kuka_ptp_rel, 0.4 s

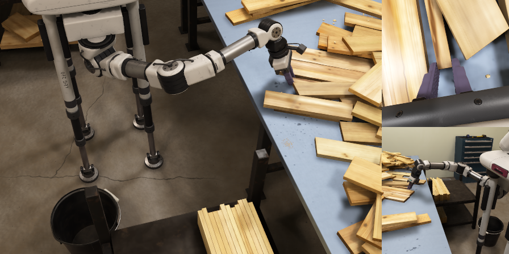R joints -33 106 -85 73 -95 81 46, 486 653 798, 21 39 -89, 88 -47 0, 22. Torso joints 351. Camera 1623 -8 1973, -64 16 -75, 25 97 -1

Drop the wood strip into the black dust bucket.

PTP_REL {A1 0.69, A2 0.10, A3 0.23, A4 1.37, A5 0.26, A6 0.22, A7 0.72}
GRIP(0.0)
